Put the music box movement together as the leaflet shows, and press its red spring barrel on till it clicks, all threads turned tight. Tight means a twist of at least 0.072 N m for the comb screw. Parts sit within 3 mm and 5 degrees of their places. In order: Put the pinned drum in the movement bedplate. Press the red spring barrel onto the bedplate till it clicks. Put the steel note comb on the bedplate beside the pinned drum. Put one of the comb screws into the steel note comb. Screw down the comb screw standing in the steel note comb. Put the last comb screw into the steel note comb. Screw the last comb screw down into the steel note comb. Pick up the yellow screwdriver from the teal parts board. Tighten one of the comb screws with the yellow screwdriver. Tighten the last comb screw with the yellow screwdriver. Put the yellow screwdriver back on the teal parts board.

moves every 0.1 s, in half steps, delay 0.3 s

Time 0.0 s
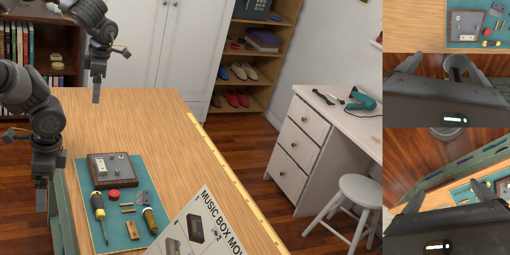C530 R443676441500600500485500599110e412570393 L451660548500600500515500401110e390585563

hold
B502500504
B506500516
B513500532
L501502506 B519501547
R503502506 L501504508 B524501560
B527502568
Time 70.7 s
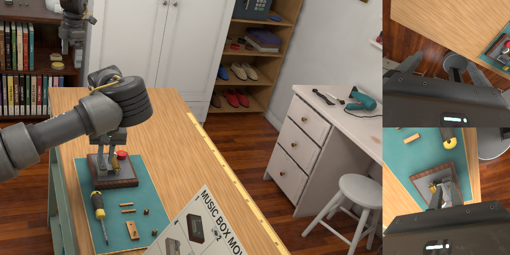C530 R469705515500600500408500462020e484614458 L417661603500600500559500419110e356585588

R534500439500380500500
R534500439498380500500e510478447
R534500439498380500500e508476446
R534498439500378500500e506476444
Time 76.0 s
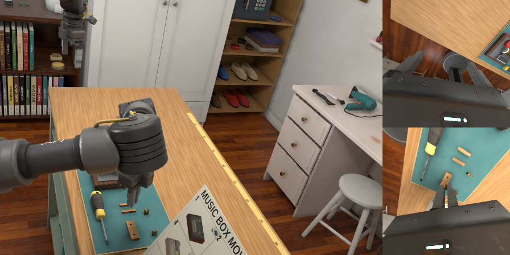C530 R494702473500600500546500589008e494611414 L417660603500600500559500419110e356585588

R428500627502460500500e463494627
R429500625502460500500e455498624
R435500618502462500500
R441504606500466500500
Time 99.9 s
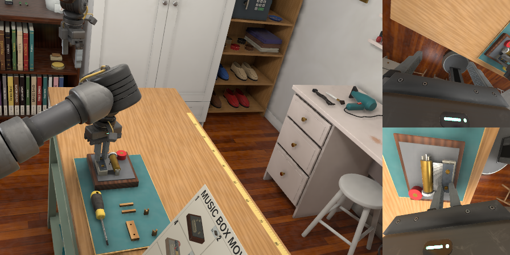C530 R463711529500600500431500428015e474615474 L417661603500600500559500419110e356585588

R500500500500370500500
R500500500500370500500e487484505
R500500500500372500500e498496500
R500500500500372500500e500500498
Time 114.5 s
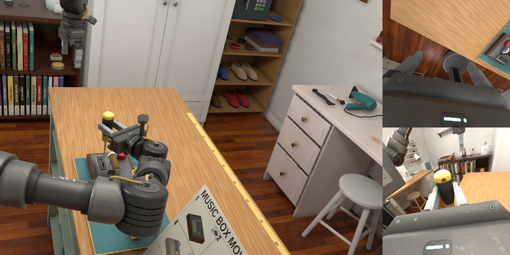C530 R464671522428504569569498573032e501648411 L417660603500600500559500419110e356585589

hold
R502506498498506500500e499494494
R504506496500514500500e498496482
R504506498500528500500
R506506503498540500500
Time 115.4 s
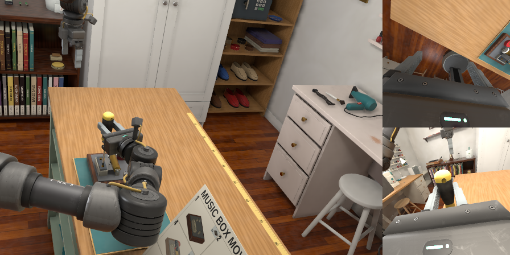C530 R465671522446503584584498554032e500649401 L417660603500600500559500419110e356584589

R506506503498536502500
R504506500498524502500
R504506500498514502500
hold
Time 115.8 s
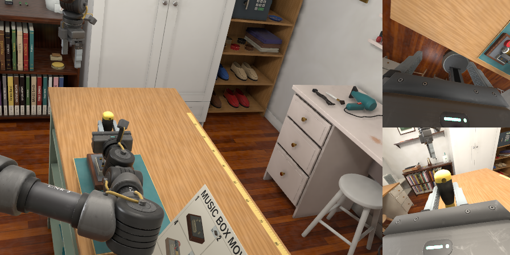C530 R465671523473503596596498527032e499650398 L417660603500600500559500419110e356585588

R502506498
hold
hold
R500504500498496500500
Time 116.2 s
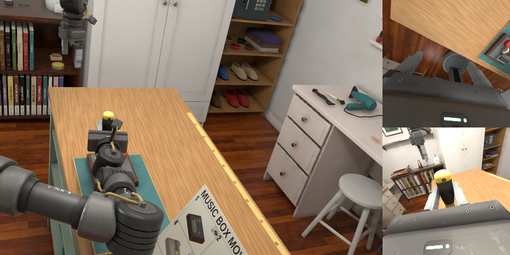C530 R466671523483503598598498517032e499651398 L417660603500600500559500419110e356585588

R500500500498492500500
R500490500498490500500
R500480502500492500500
R496480504500486500500
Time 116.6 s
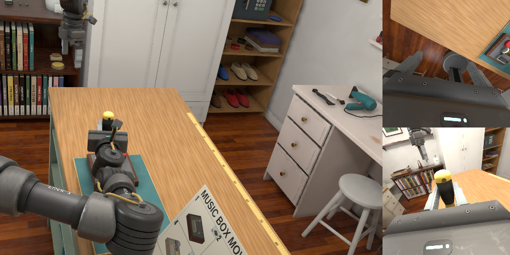C530 R466671523481503598598498519032e499651398 L417660603500600500559500419110e356585588

R491486507500478500500
R491494513500462500500
R488498519500450500500e507484547
R486502521500442500500
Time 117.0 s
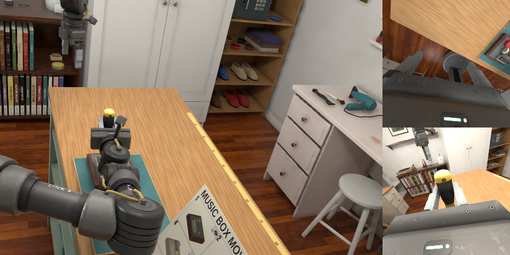C530 R465668524475504597597499525032e499649398 L417660603500600500559500419110e356585588

R484502520500440500500
R484502518500444500500
R486500517500450500500
R491500511500462498500
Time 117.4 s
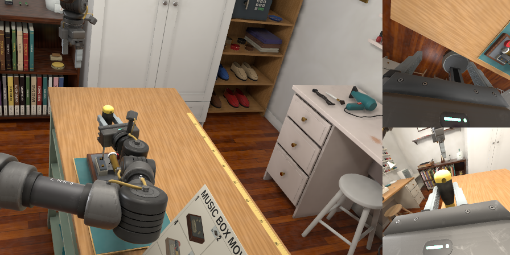C530 R463668527446504584584499554032e500646407 L417660603500600500559500419110e356585588

R493500505500476500500
R496500502502490500500
R496500500502496500500
hold
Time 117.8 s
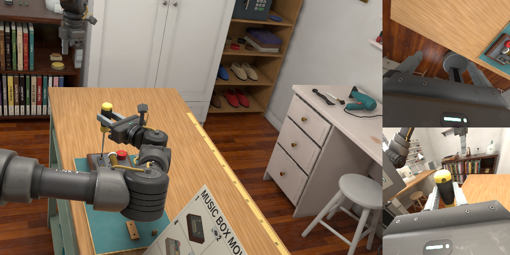C530 R461668530421504561561499580032e501647422 L417661603500600500559500419110e356585588

hold
hold
R500506500
R500512500
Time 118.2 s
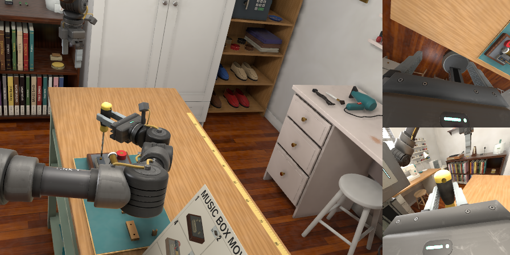C530 R460668531418504557557498582032e500648425 L417660603500600500559500419110e356585588

R500516500
R500516500502502502500
R500510500502510502500
R502508500500518500500
R504508502498530500500
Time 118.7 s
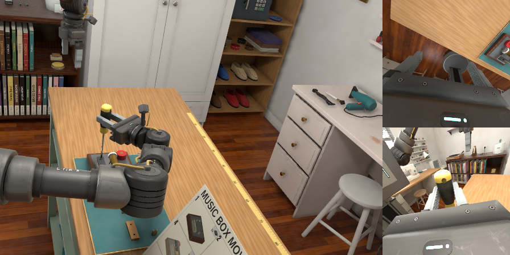C530 R460671531418503557557498582032e500650425 L417660603500600500559500419110e356585588

R504508502498536500500
R504506502498534500500e500490462
R504506500498524500500
R504506500496512500500
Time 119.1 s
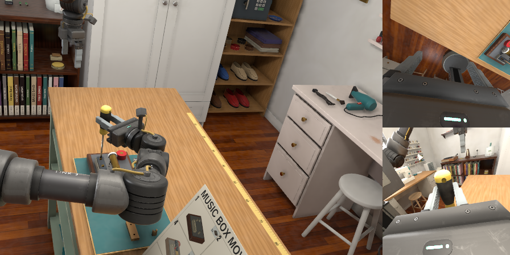C530 R460671531425502566566498575032e501650421 L417660603500600500559500419110e356585588

hold
hold
hold
hold
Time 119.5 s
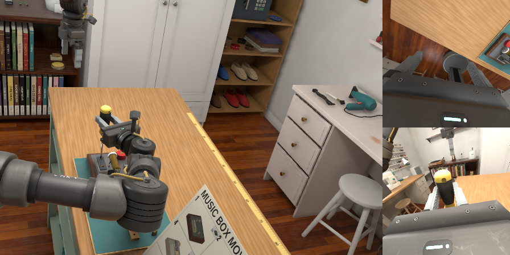C530 R461671531437502578578498563032e501649415 L417660603500600500559500419110e356585588

R502506498498506500500
R504506496500514500500
R504506498500528500500
R506506501498540500500
R506506505498548500500
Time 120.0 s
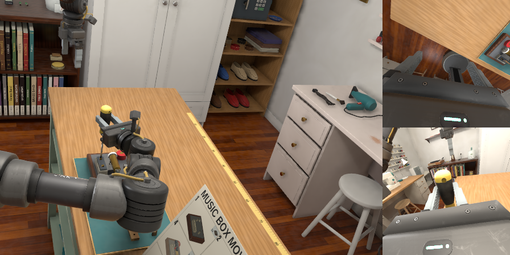C530 R461671531438501579579498562032e501649414 L417660603500600500559500419110e356585588

R506506505498552500500
R508506505498552502500
R508506503498548502500
R508506503498536502500e499522514
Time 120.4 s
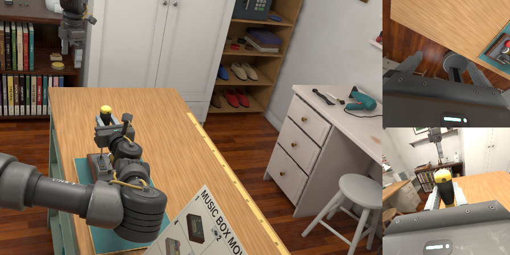C530 R462671532462501593593497538032e500652408 L417660603500600500559500419110e356585588

R506506501500524502500e498518516
R504506500500514502500
hold
hold
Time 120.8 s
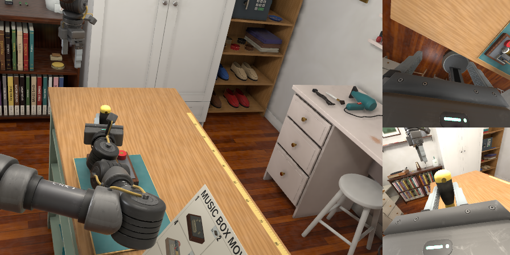C530 R462671532489502599599497511032e500655409 L417660603500600500559500419110e356585589

hold
R500504500500498500500
R500500500498494500500
R500494500498490500500
R500486500500492500500
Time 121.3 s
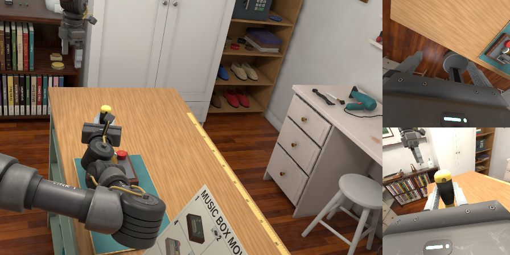C530 R463671532492501600600498508032e500656410 L417660603500600500559500419110e356585589

R498478500500496500500
R498476500500498500500
R500484498498498500500
R500494496494498499500
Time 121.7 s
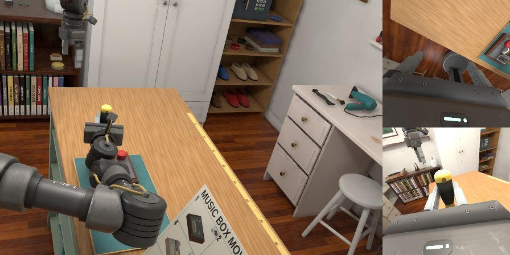C530 R463670532487502599599498513032e500654409 L418661603500600500559500419110e356585589

R501498486482498496500
R501502472468496495500
R501502454450492493500
R504506438433490489500e472338475
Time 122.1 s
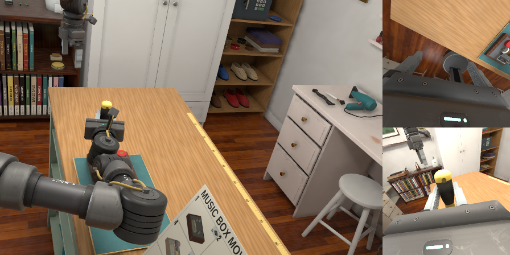C530 R463667532486503599599498514032e500650408 L417660603500600500559500419110e356585589

R509516418415488483500e457318489
R514532403402488478500e444322518
R517562391394486473500
R520590389394488471500
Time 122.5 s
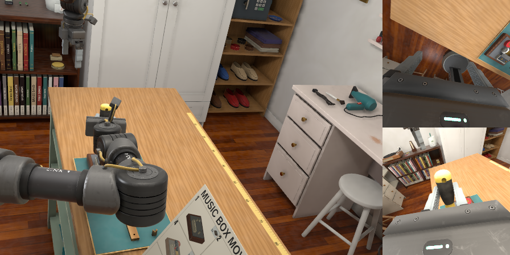C530 R463668522482540590598499521032e496619402 L418660603500600500559500419110e356585588

R517620397406488474500
R515636413420490476500e479476643
R513644433438490481500e502530633
R509638451455492485500e516566614
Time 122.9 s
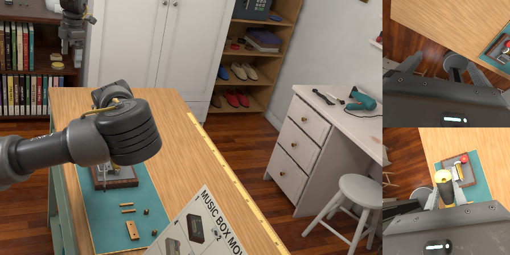C530 R467681500488590541595499530032e487597417 L417660603500600500559500419110e356585588

R503624470475496491500e522580583
R500604484488498495500e525582551
R499574494e524576523
R498546500
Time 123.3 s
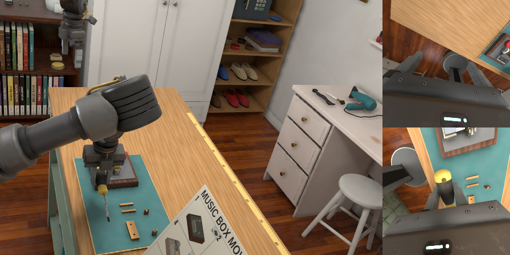C530 R469706489498600505594500535032e488603436 L417661603500600500559500419110e356585588

R500526500
R498514500
hold
hold
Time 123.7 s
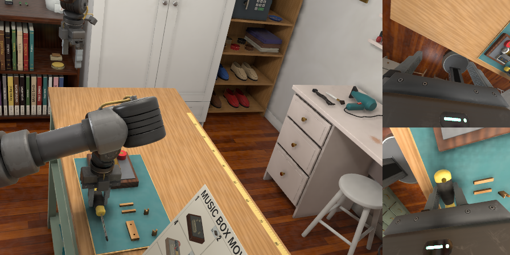C530 R469723487500600500593500536032e492618443 L418660603500600500559500419110e356585588

R500500500
hold
hold
R500498500500500500513
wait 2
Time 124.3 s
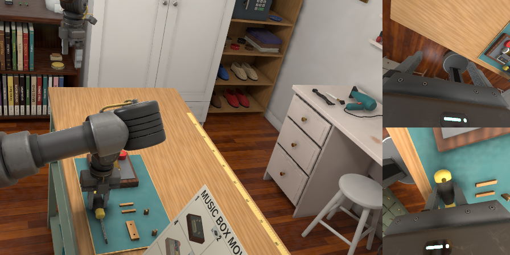C530 R469725487500600500593500536032e492619443 L417660603500600500559500419110e356585588

hold
hold
hold
R500494500
R500480500
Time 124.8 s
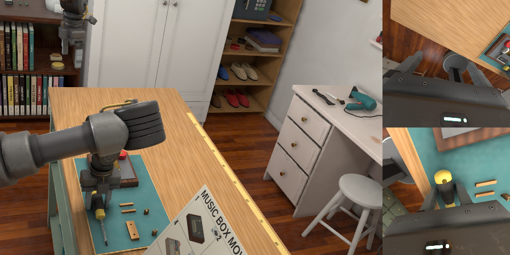C530 R469724487500600500593500536045e492618443 L417660603500600500559500419110e356585588

R496460498
R492440495
R480432484500500500514
R459440470
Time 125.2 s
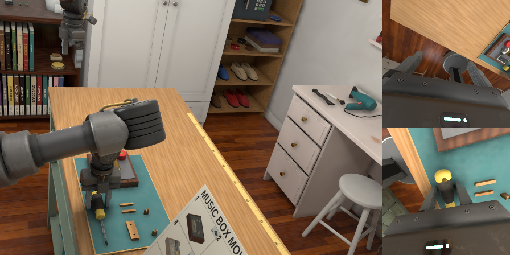C530 R469722487500600500593500536045e492615442 L417661603500600500559500419110e356585588

R450456463
R457474469
R474486481
hold
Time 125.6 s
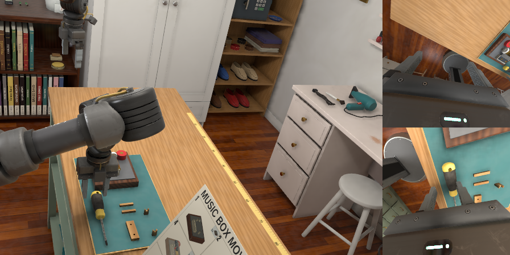C530 R465711484500600501593500536055e490608438 L417661603500600500559500419110e356585588

hold
hold
hold
hold
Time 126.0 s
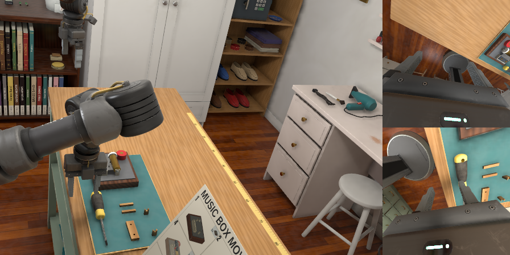C530 R459707479500600500593500536059e489605436 L417660603500600500559500419110e356585588

hold
hold
hold
hold
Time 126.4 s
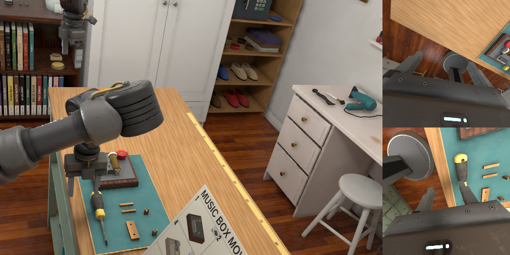C530 R459707479500600500593500536059e489605436 L417660603500600500559500419110e356585588

hold
hold
hold
hold
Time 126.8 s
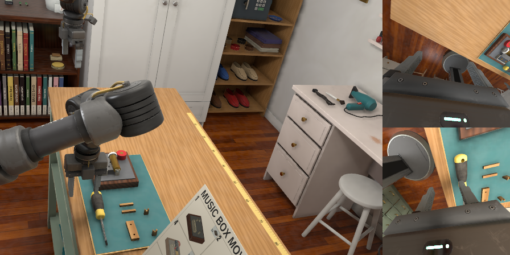C530 R459707480500600500593500536059e489605436 L417660603500600500559500419110e356585588

done
